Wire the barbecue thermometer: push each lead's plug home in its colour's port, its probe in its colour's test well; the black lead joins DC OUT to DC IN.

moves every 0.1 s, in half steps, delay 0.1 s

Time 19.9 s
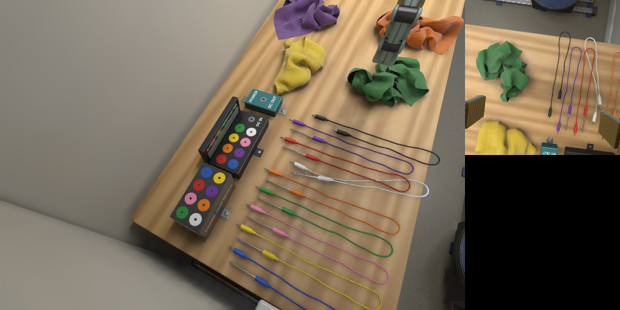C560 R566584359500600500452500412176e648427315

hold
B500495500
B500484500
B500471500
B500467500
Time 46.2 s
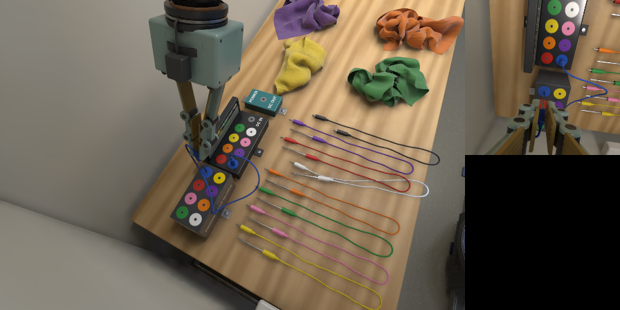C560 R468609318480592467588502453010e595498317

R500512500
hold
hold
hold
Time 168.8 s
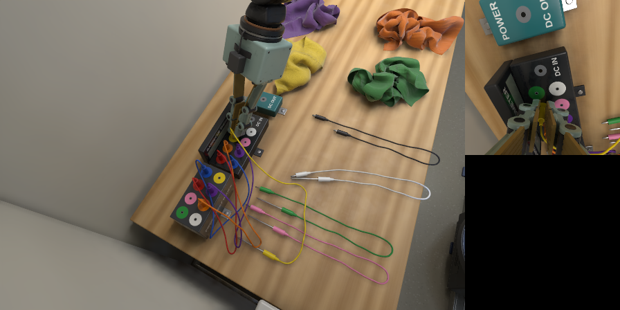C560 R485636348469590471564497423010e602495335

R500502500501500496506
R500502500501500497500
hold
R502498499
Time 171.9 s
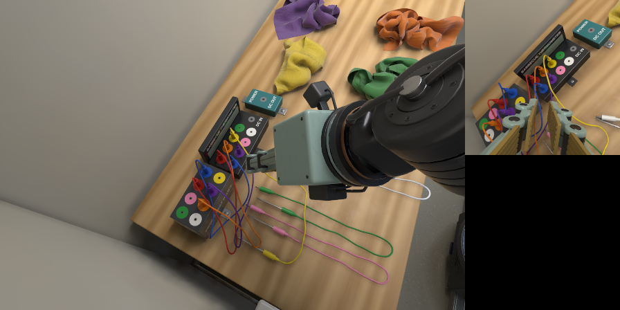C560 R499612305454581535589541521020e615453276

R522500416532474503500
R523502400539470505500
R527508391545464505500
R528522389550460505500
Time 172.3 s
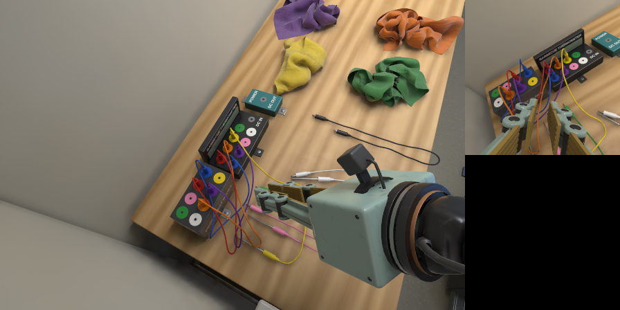C560 R504612288444571543581535547020e616453260

R526540402554456506500
R516560430557454507500
R507576462555456508500
R495594489538468507500
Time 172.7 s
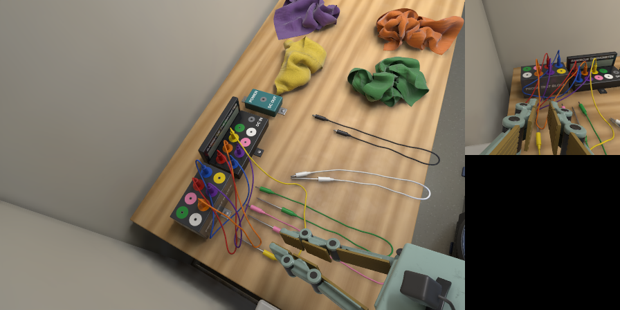C560 R509619267427551546559513580020e611465240

R487602504518484505500
R487580511
R490548509
R497520505
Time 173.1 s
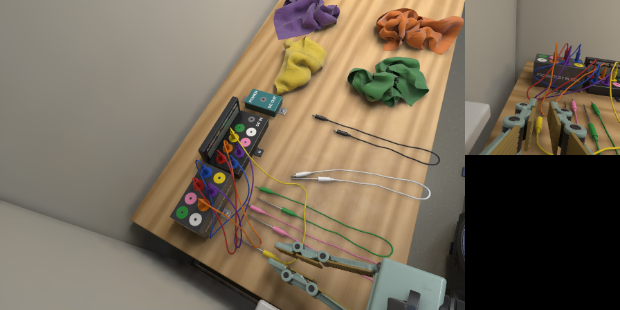C560 R507638266419540543547500589020e599488237

hold
hold
hold
R491506505499504498500
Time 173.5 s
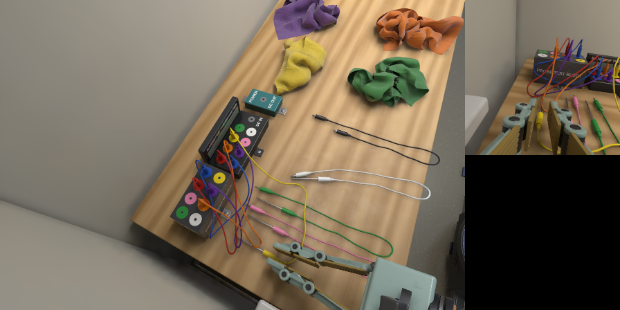C560 R507640266419540542546500589020e598490237

R482514508499506498500
R479520507499506498500
R485522507500504500500
R493520504
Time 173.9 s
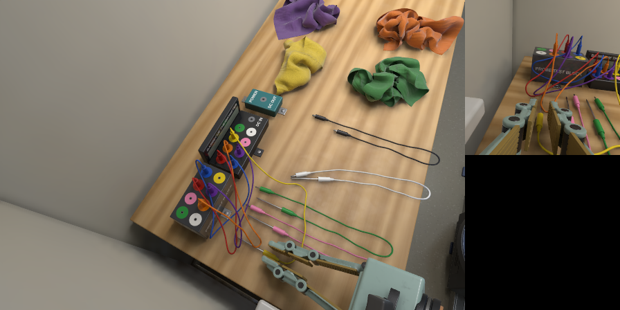C560 R504643268421541545549500587020e597493237

R497520503
hold
hold
hold
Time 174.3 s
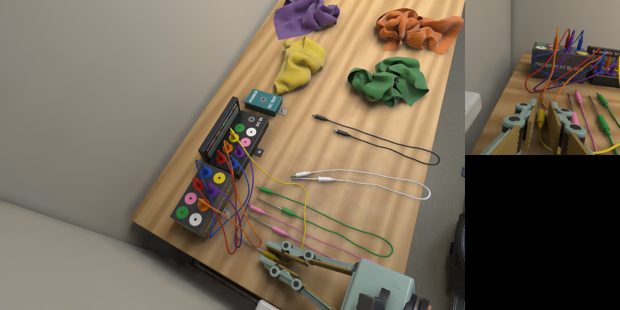C560 R503646268421541546550500587020e595496237

R500500500500500500480
hold
hold
hold
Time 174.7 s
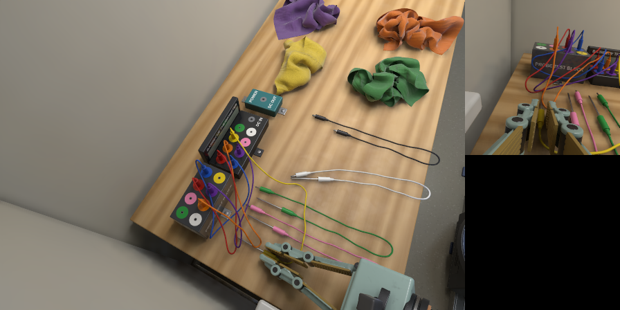C560 R503646268421541546550500587011e595496237

hold
hold
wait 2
R511498495
R525492486
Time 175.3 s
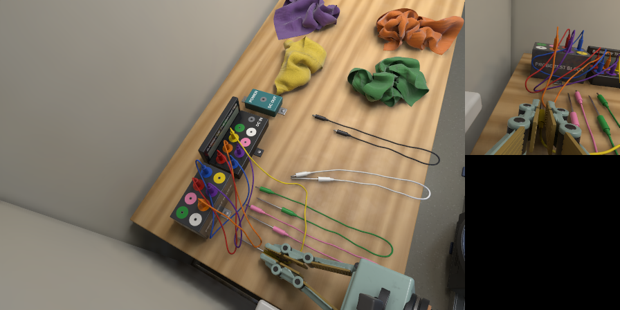C560 R503646268421541546550500587010e595496237

R547480471
R564466463497502499500
R552446471482506497500
R526432490465510494500
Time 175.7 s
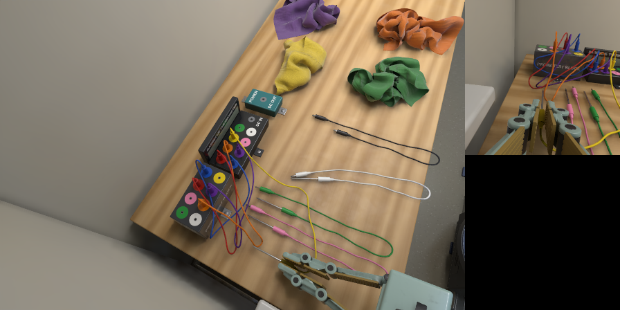C560 R514641262421542544549502587010e599491232

R509426501451512492500
R504424505443512493500
R499424509439514492500
R492418513434518489500
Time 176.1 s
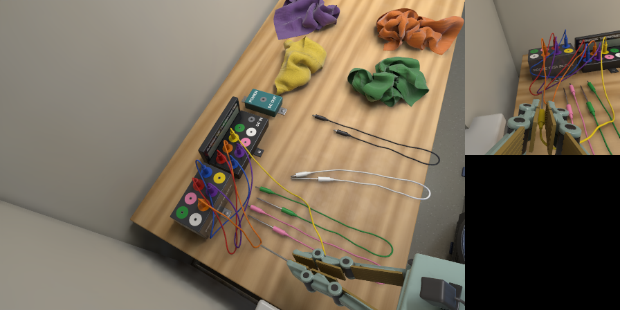C560 R516625262426557534558530576010e610467240

R487408519429522489500
R476404537431526486500
R461406556435528487500
R447416571437528486500
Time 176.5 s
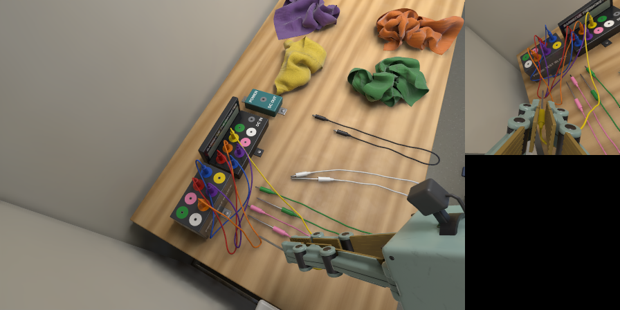C560 R512607268435574516572554543010e624444259

R440426582441530487500
R434444590442530482500
R424460591443530480500
R417476591444530476500
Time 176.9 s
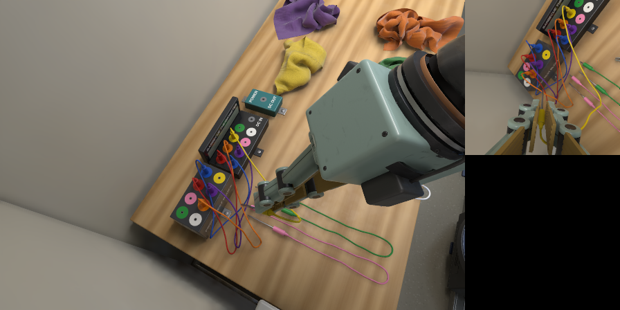C560 R500594285446584495584554502010e628438282

R420492592448528474500
R425498588455526476500
R433500580461524476500
R444502563469522476500
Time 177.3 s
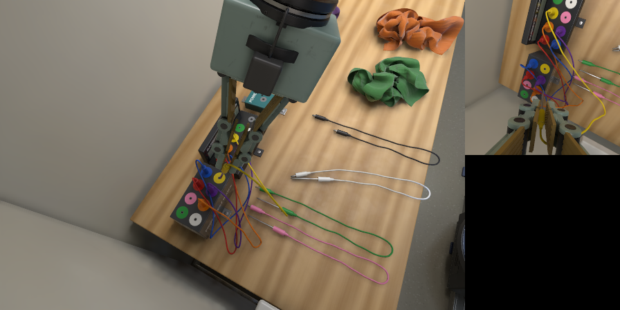C560 R485592304463590475591529469010e617453302

R458508547477518474500
R469514535482516474500
R481542521488512481500
R490574507493506490500
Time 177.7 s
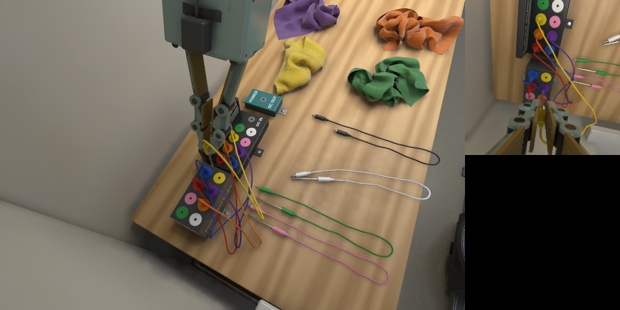C560 R477594314478591465589504454010e604475314

R496572499497502497500
R498546501
R501516502
R501506502
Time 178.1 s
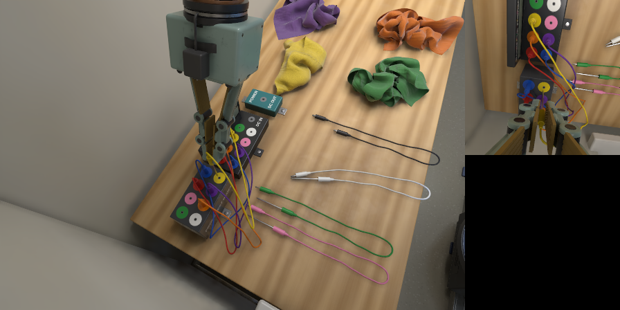C560 R476607314481591463588500453010e599487316

hold
hold
hold
hold
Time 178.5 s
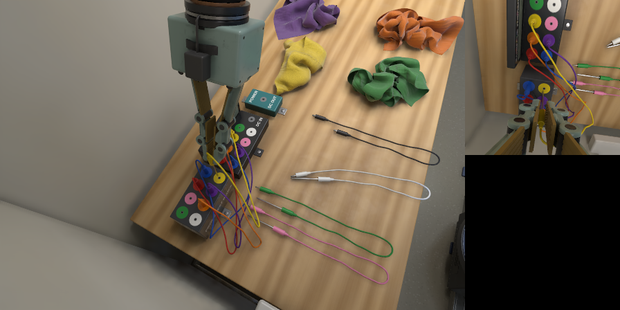C560 R476607314481591464588500453010e599487316

hold
hold
hold
hold
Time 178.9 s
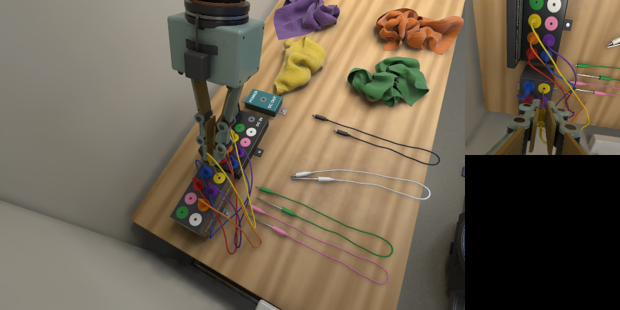C560 R476607314481591464588500453010e599487316

hold
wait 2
R499504498499500498500
R499508498
R499512498499500498500
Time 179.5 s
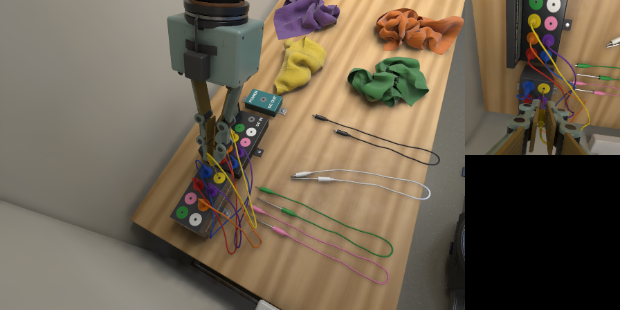C560 R476607314481591464588499453010e599487316

R500512500
R500512500
R500512500
R500508500
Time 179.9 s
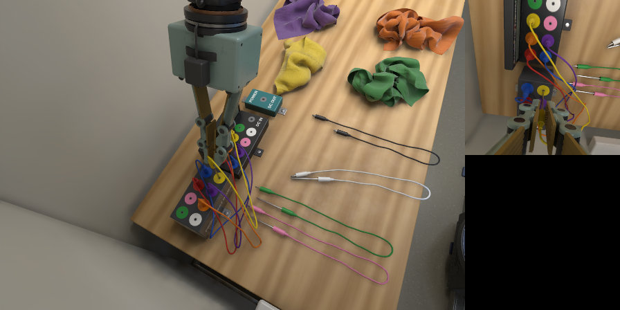C560 R476610314482591463588499453010e598489316

hold
hold
hold
R500516500
R500530500500500500510
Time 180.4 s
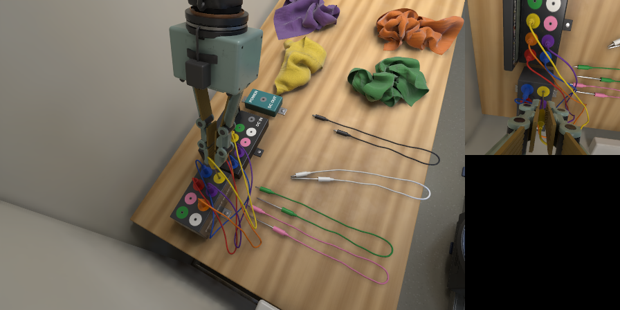C560 R476611314482591463588499453010e598490316

R500526500500500500507
hold
R500498500
R500498500
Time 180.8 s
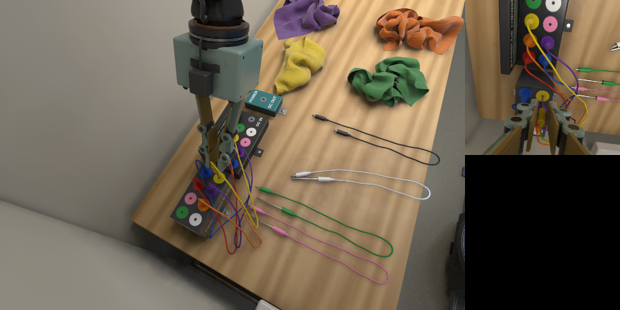C560 R476615314482591463588499453017e597492317

R500482500
R500466500
R500472500
R500490500
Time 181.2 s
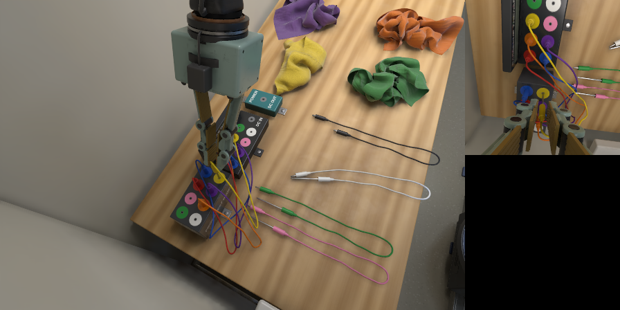C560 R476611314482591463588499453017e598490316

hold
hold
hold
R500500500500500500483
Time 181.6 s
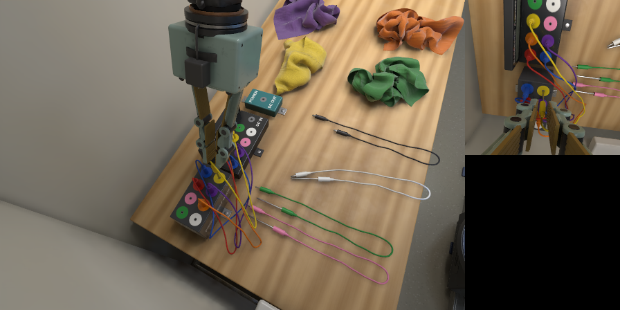C560 R476610314482591464588499453017e598489316

hold
hold
hold
hold
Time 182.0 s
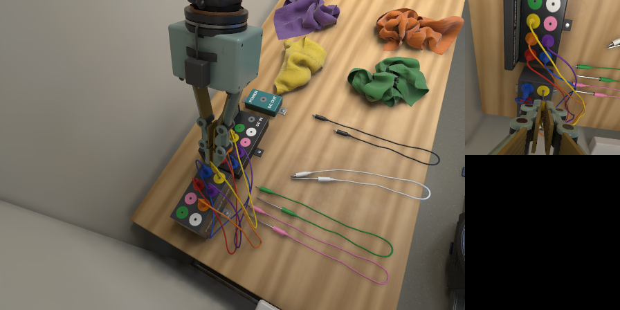C560 R476610314482591464588499453005e598489316

hold
hold
R500508500
R500518500
R500534500
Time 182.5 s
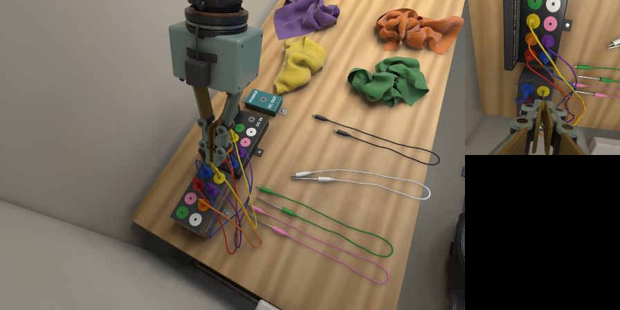C560 R476611314482591464588499453004e598489316

R500546500
R500552500
R499556498
R501550497
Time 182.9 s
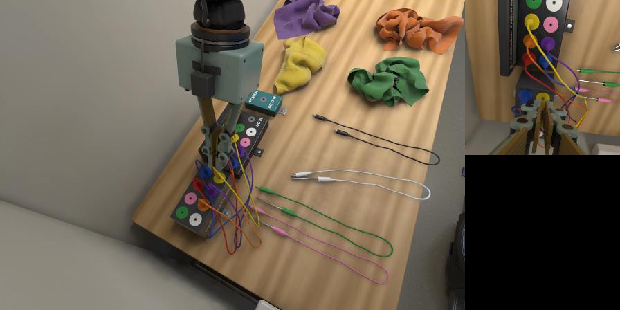C560 R476618314481591463588499453004e597493317

R501542497
R499532498
R499534498
hold
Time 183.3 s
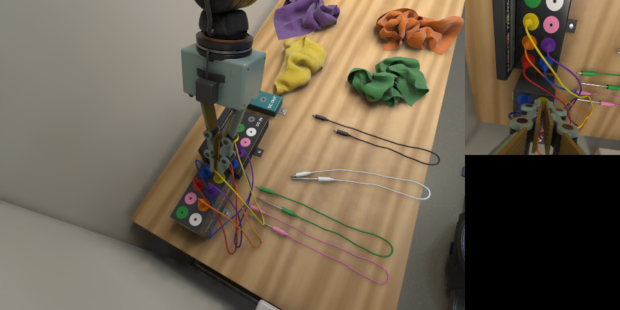C560 R476621314480590462588499453005e596495318

hold
R499518498
R499504498505502496511
R499500498
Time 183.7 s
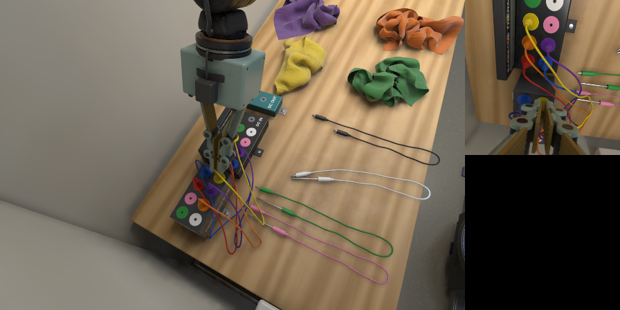C560 R476621314481591462588499453005e596495318

hold
hold
hold
hold
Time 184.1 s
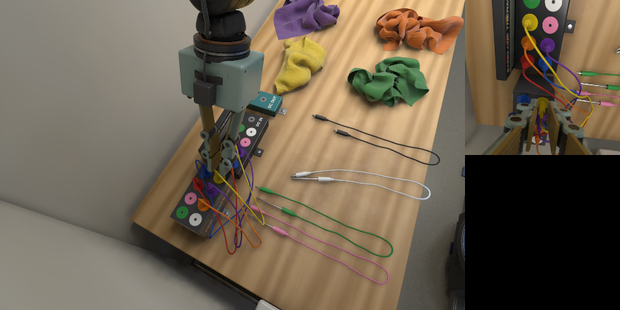C560 R476621314481591464588499453017e596495317

hold
R504490505
R505476511
R511448522501498504500
R515430527507496508500
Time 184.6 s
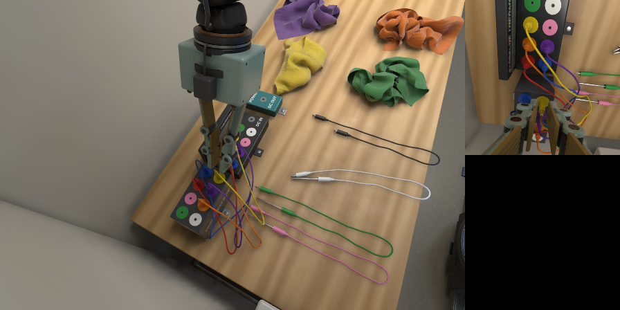C560 R477617315481591464588500453017e597493317

R513436521517490522500
R510458505527482533503
R515482489537476539500
R527488479545474536500
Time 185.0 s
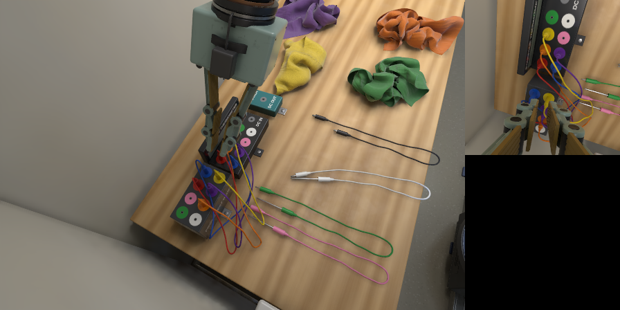C560 R479606319467591473590522463017e605474315

R544490465550474533500
R555494455553472528500
R558494452553472521500
R554496452550472518500
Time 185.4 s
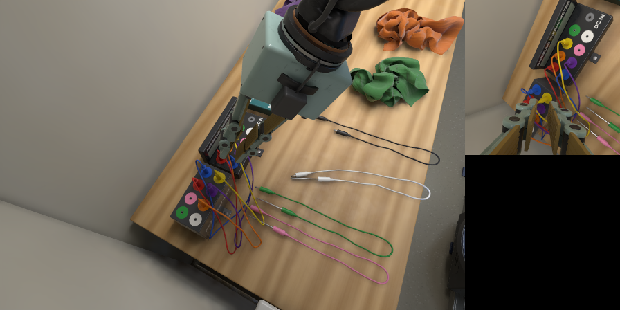C560 R489604312448585496585552494020e617454302

R555498449551470516500
R563500447555468516500
R574506450562466516500
R570506449565466513500
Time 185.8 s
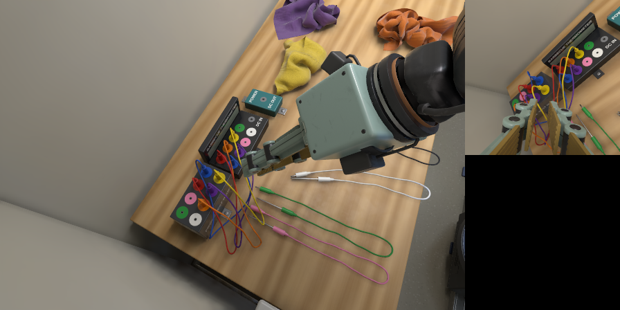C560 R500602301435575514574558534020e623444287

R565512446566468511500
R555528449568470508500
R544550455567472506500
R529564466567476506500
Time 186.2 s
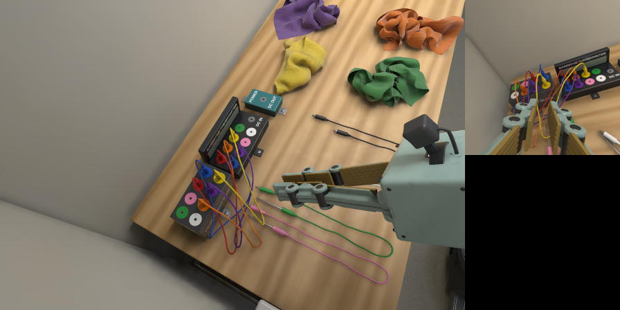C560 R513606290424559528556537574020e622445271

R514578477563478506500
R502594485551484503500
R494608494536490501500
R487612500519496500500
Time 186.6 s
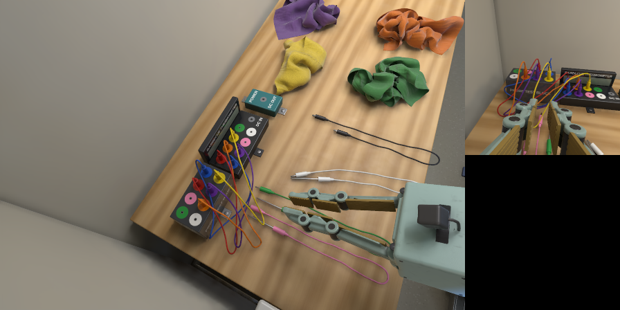C560 R516622286418544537543505590020e607466259

R485604505
R489574505
R494542502500500500500
R498516501
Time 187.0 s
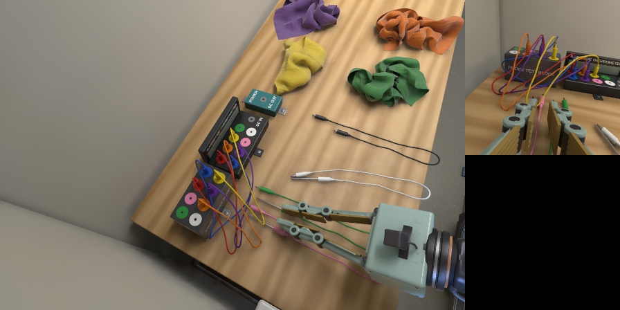C560 R513641287417541539543500591020e595488256

hold
hold
hold
R489504504500504500497
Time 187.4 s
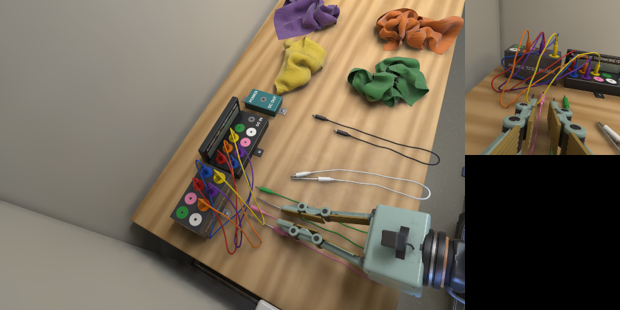C560 R513642287417541539542500591020e594490256

R477508507500508500500
R471514507500508500500
R473512508498506501500
R476510510
